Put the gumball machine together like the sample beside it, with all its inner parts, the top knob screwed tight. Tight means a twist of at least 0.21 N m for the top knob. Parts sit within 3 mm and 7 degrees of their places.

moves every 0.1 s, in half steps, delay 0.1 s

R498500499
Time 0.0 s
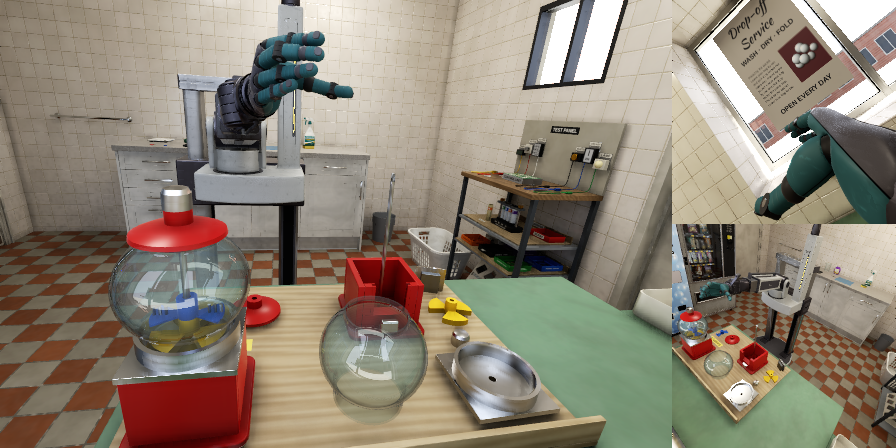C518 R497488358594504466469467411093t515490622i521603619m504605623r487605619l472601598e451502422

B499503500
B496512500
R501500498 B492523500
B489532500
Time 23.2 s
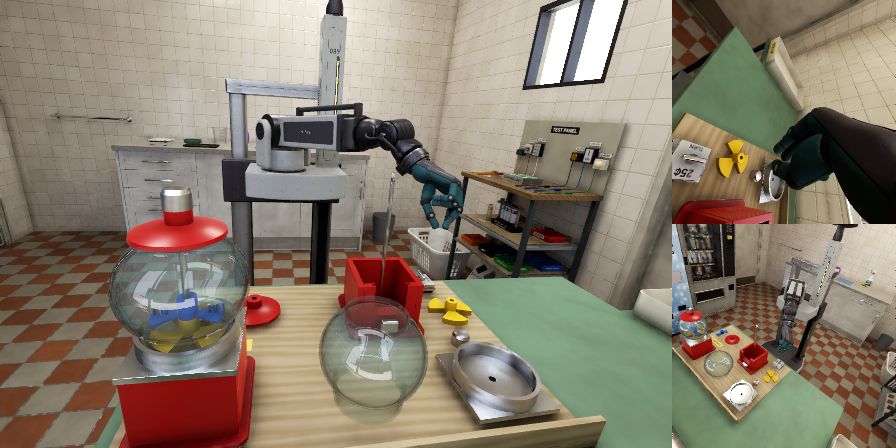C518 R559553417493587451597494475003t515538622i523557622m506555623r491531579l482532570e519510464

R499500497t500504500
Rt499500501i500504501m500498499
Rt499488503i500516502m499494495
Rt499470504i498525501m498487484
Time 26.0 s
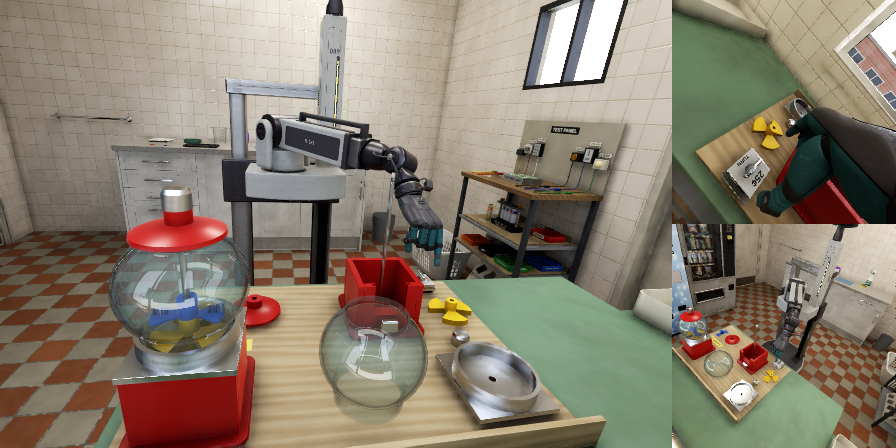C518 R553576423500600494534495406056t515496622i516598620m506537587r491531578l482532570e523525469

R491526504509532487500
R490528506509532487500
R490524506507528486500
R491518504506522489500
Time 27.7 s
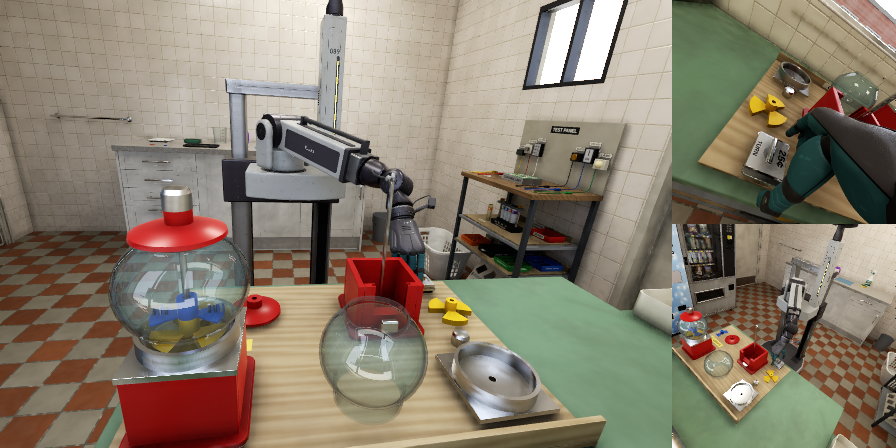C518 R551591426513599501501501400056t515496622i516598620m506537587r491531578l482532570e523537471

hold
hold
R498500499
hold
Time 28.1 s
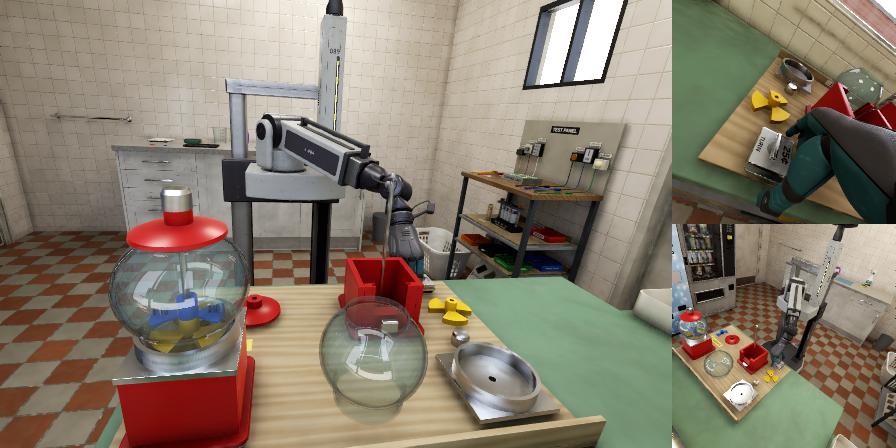C518 R551593426514599501501501400056t515496622i516598620m506537587r491531578l482532570e523538471

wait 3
Rt499502500i499497501
Rt499504500i499495501
Rt500504500
Rt500504500i500496501
Rt500504500i500502500
Rt500504500
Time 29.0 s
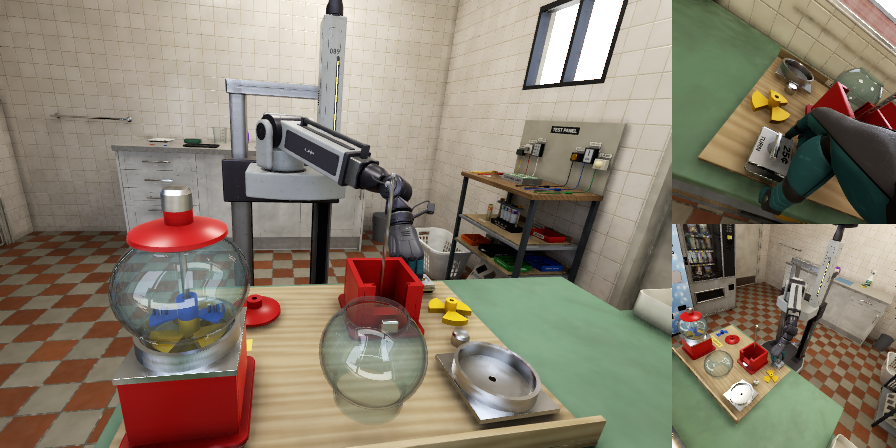C518 R551593426514599501501501400048t515502622i515594621m506537587r491531578l482532570e523538471

Rt500504500
Rt500503500
Rt500503500
hold
Rt500502500
Rt500502500
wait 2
Rt500501500
hold
Rt500498500
Rt500506500i500490502m500499499r500499498l501500499
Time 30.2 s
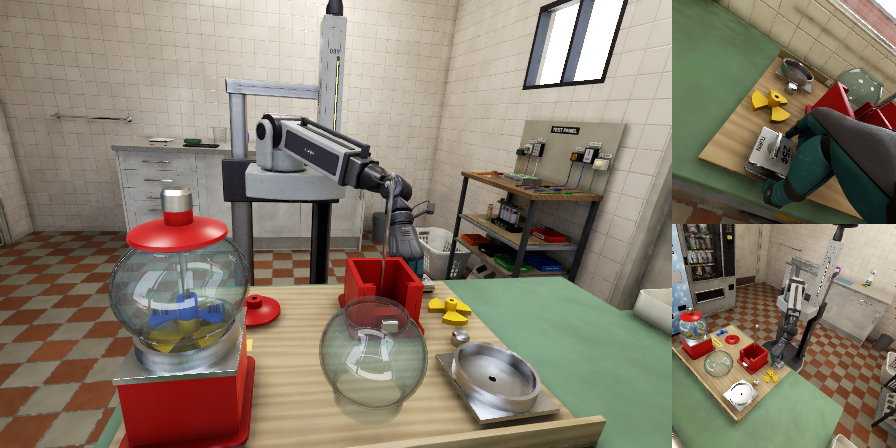C518 R551593426514599501501501400043t515508622i515595621m506537587r491531578l482532570e523538471

Rt500498500i500499501m500499500r500500499l500500501
Rt500501500i501500500l500500501
Rt501510499i501488501m500500499r500500498l501500500
Rt502525497i502471501m500498496r500499496l501499496
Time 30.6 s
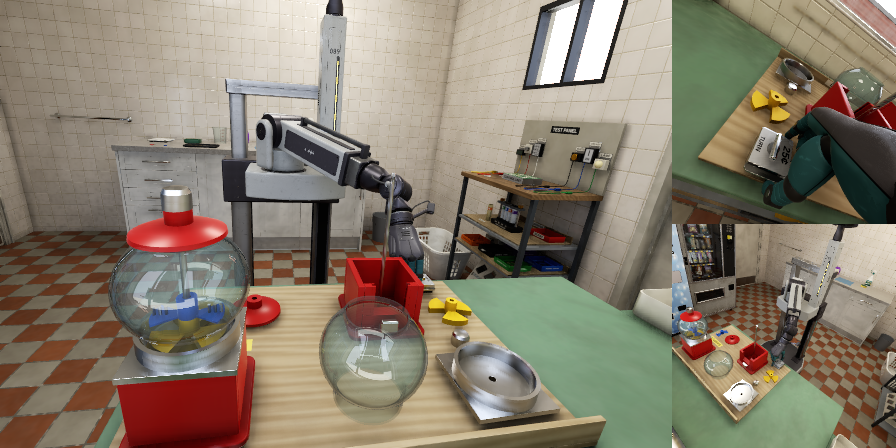C518 R551593426514599501501501400039t515509622i516590622m506536586r491531577l482532570e523538471

Rt503536492i503460497m500498496l502499496
Rm500498496r500499496l502499496
R499494497t502539490i502461496m500498496r500499496l502500496
R499484497t503539490m500499496r500499496l501499496
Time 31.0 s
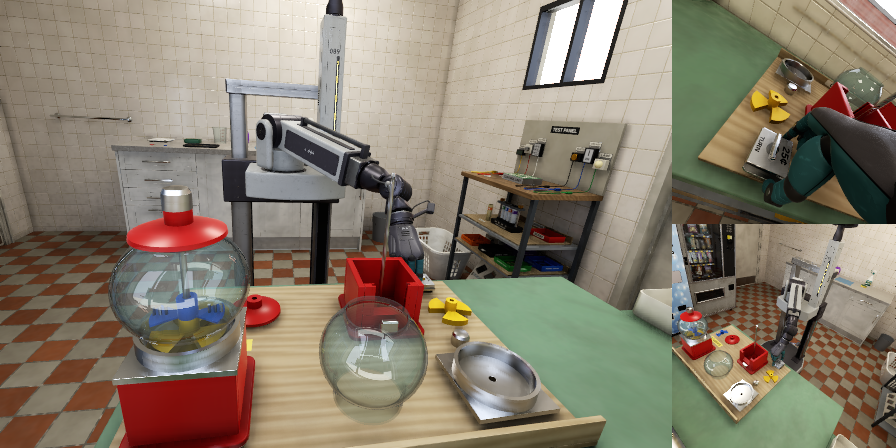C518 R551593426513599501501501400036t515510622i516588622m506533581r491530574l483531564e523537471

R501474498500498509500m501499496r500499496l501499496
R505470498496494521500t503537490m501499496r500499496l501499496
R509474500496494529500t503531489i505463493m500499496r500499496
R512476499497494532500t503532488i504465493m500499496r500499496
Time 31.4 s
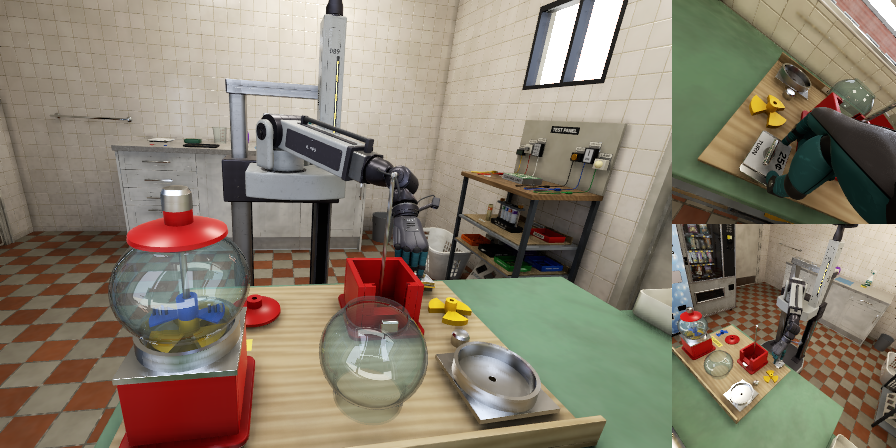C518 R552587426500600499505499400020t515519622i516578623m507532576r492529569l484530559e529533471

R512480499494492533500t504533487m500500496r500500496l500501499
R511482501493492535500
R509488500491492534500t505533487i503467492m500500497r500500496l500501499
R510494498490492533500
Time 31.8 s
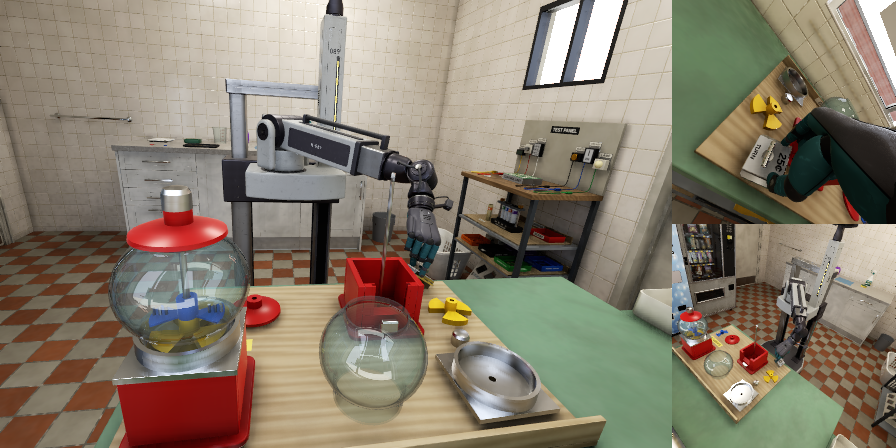C518 R553583426474596493511496401020t514519622i516576623m507532572r492529566l483531557e540531472

R509498500489494535500
R509498500487494534500
R510500498488494532500
R507504499488494532500
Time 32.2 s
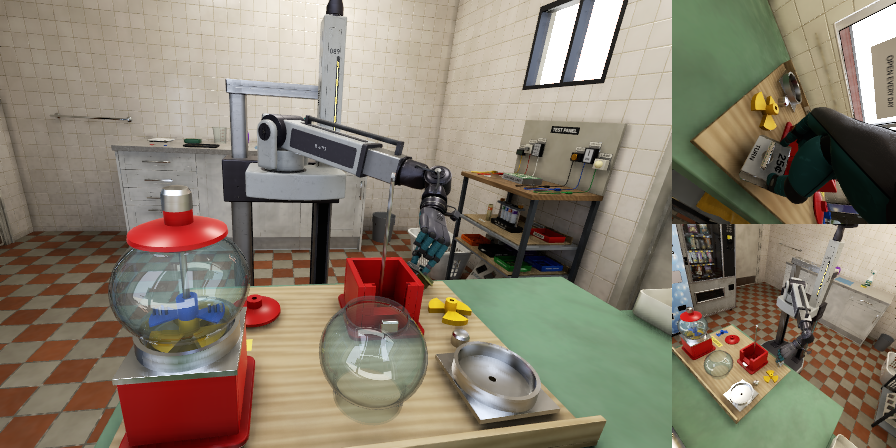C518 R555583426451586483518490402020t514518622i516575623m507532571r492528565l483531557e551536475

R507504499488494532500
R507502499488492532500
R507504499487492534500
R507504499487494534500
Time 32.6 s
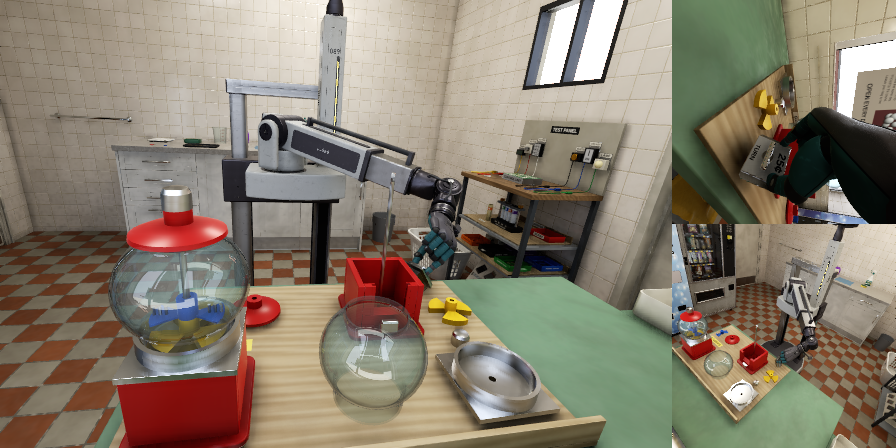C518 R556583426433568471526486405020t514518622i517575623m507532571r492528565l483531557e559544479

R505504498490494533500
R505504498488494532500
R505506498488494532500
R505506498487494534500
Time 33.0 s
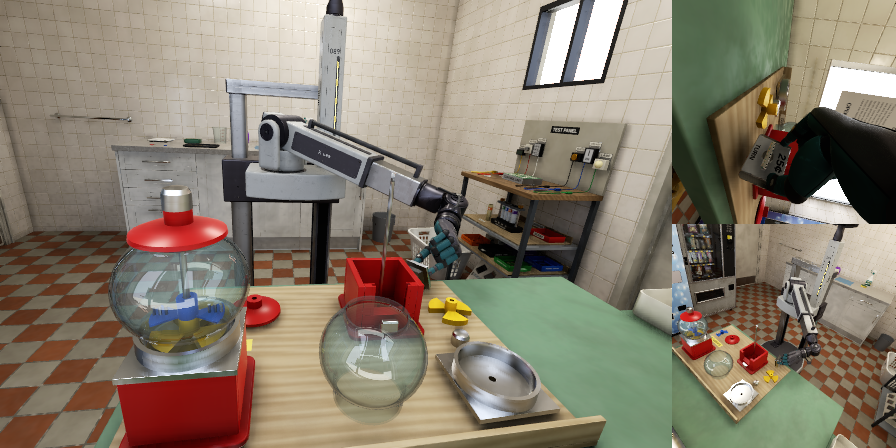C518 R557583425419544461535485408020t514518622i517575623m507532571r492528565l483531557e565553481

R505504498487494534500
R505504498488492532500
R504506497489494530500
R501504498492496525500
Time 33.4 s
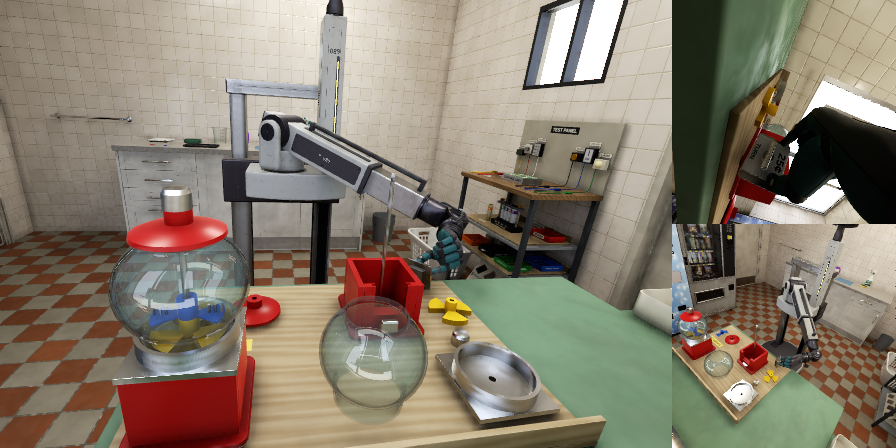C518 R558584425413522455543485411020t514518622i517575623m507532571r492528565l483531557e568563483

R501502498495496518500
hold
hold
hold
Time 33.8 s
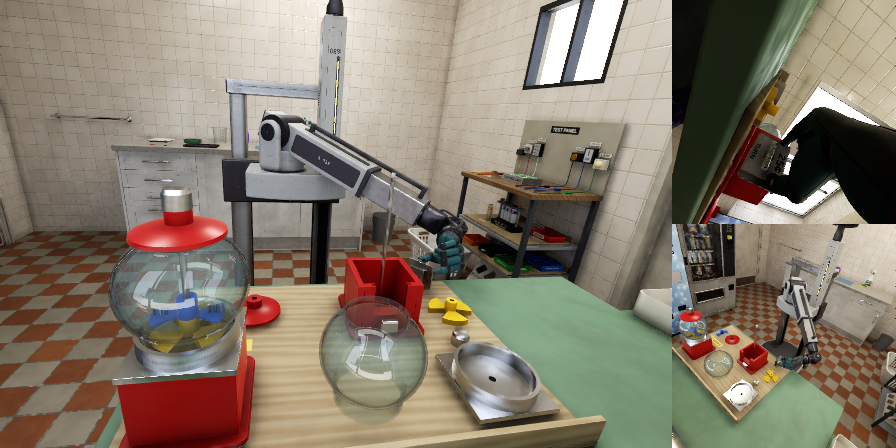C518 R558584425413514453545487412020t514518622i517575623m507532571r492528565l483531557e568566484

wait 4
R499504497504500500500
R500510496509500500500
R501512494512500499500
R501512494509500500500
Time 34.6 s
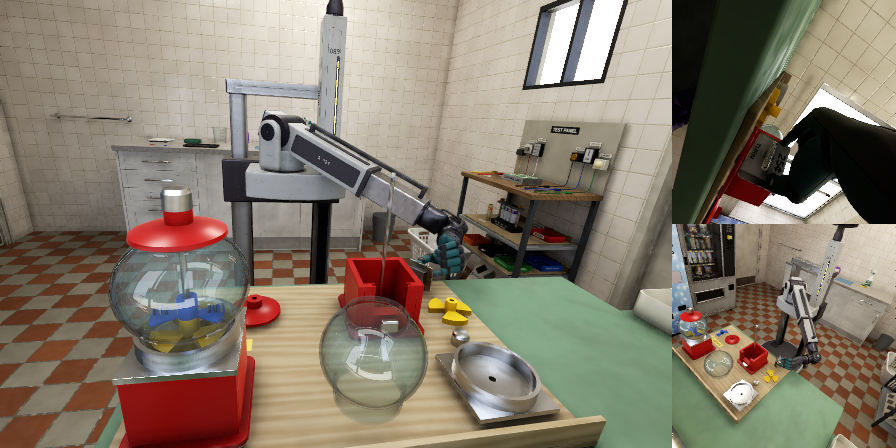C518 R559585425413516454545491411020t514518622i517575623m507532571r492528565l483531557e568566483

R500512496506500501500
R499510497
hold
hold
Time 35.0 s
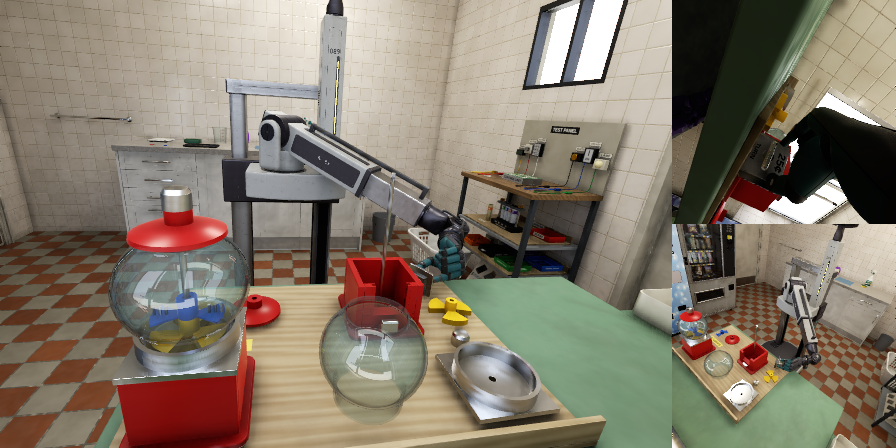C518 R559588424413517454545494411021t514517622i516575623m507532571r492528565l483531557e569567482

hold
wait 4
R499502497t504531490i502472494m500501501l500500502
Rt503516496i501488499m500502507r500500503l501499504
Rt502497500i500507500m500502509r500502510l500500509
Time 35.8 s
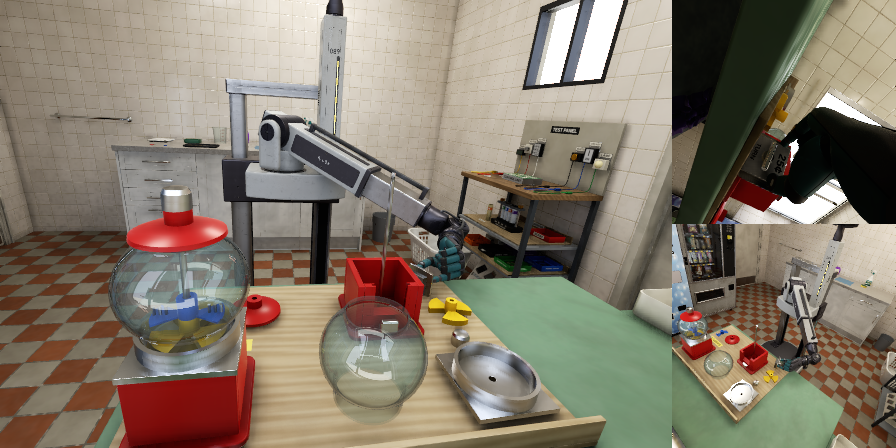C518 R559588424413517454545494411021t513517622i515575623m507532571r492528565l483531557e569567482

Rt502490500i500513499m499503513r500502508l499502512
Rt502488500i499514499r499501505
Rt500491500i499508499m499502506r499501503
Rt500497500i500502500r500501503
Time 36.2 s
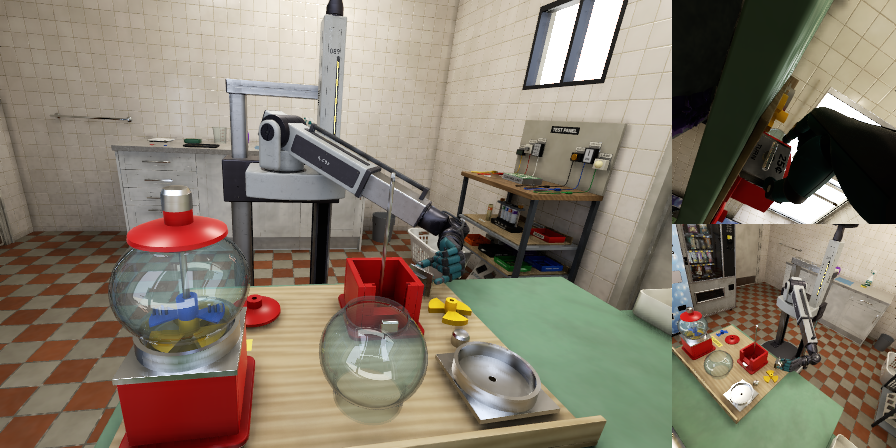C518 R559588424413517454546494411038t515508622i515588622m506535585r492530575l482532568e569567482

Ri500499500r500501502
Rm500501501l501500501
Rl501500501
hold
Rl500500501
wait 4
R504498502
R516496508501500498500
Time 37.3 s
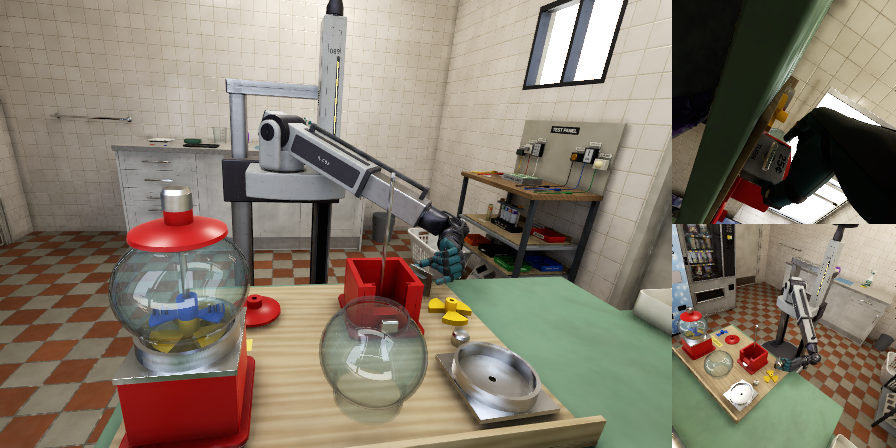C518 R559588424413517454546494411041t515506622i515588622m506537587r491531578l482532570e569567483

R521484511502494496500
R517470511505484494500
R511458510508474489500
R503454506509470487500
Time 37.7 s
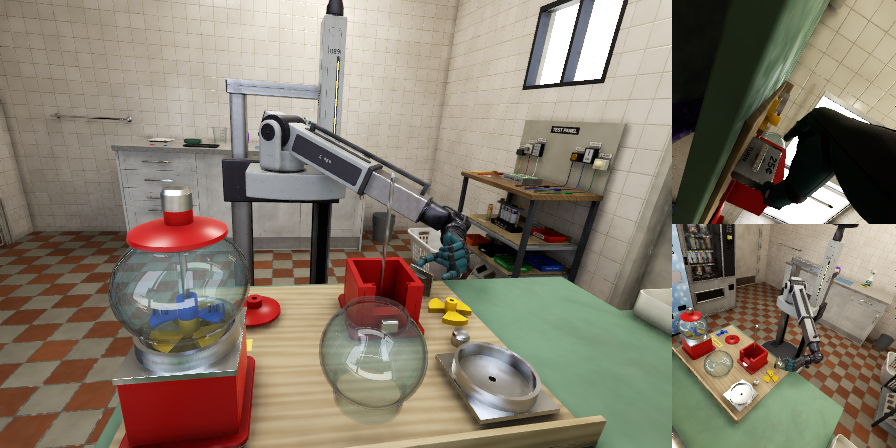C518 R563583427418522448552495415041t515506622i515588622m506537587r491531578l482532570e567559487

R501458503508474489500
R499470502506480492500
R498480499503486495500
R498492499
